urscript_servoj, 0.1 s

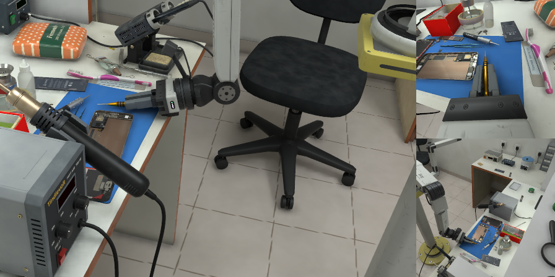R joints 17 85 103 -33 -82 -4, 575 -38 20, 93 28 -25, 29 -96 0, 9. Camera 297 784 581, 11 -80 -59, -97 -21 11
servoj([0.3022, 1.4796, 1.7894, -0.5771, -1.4279, -0.0728])
rq_move(222)

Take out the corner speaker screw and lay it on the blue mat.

servoj([0.2727, 1.3677, 1.8862, -0.5206, -1.3181, -0.0487])
rq_move(254)
